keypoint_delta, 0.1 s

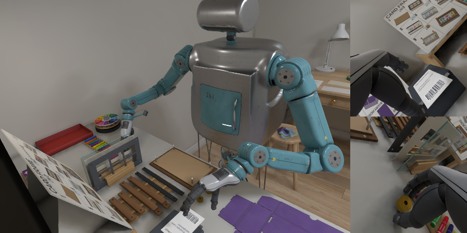R -284 657 971, 0 100 0, -24 0 -97, 46, tips 16 17 125, 24 78 125, 6 78 125. L 32 549 471, -41 88 -24, 76 48 44, 96, tips 15 12 123, 21 -106 124, 4 -106 125. Base. Camera 1496, -3 46 89, 100 8 0

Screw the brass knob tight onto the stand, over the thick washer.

R500501500499500496501500505t500501500i500499500m500499500 B500500500
